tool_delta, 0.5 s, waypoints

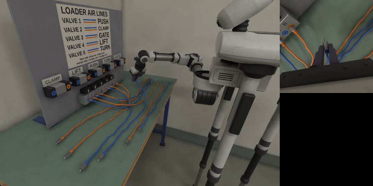R -33 397 1047, -28 87 40, 81 0 58, 14. Base. Camera 503, 1 44 90, 100 -2 0

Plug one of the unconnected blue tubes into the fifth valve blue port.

R528401523529500451486 B500500500
